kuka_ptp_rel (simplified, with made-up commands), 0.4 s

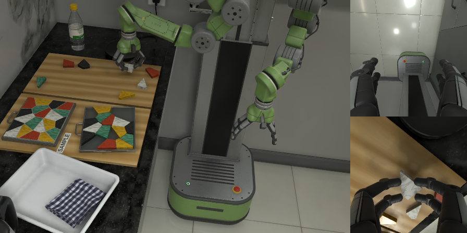R joints 94 -65 89 83 129 136 -91, 62 -447 44, 0 0 -100, -58 81 0, 23, tips 19 -20 130, 18 18 130, -18 20 130, -18 -20 131. L joints -22 -37 72 76 122 145 -126, 380 77 26, 0 0 -100, 0 -100 0, 126, tips 18 74 147, 18 -74 147, -18 -74 147, -18 74 147. Torso joints 705. Base. Camera 1406 -172 978, -75 -3 -66, -10 99 7

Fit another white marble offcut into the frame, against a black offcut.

R: PTP_REL {A1 -12.83, A2 13.86, A3 -0.14, A4 -10.18, A5 -5.57, A6 7.18, A7 17.92}
R: GRIP(19.2)
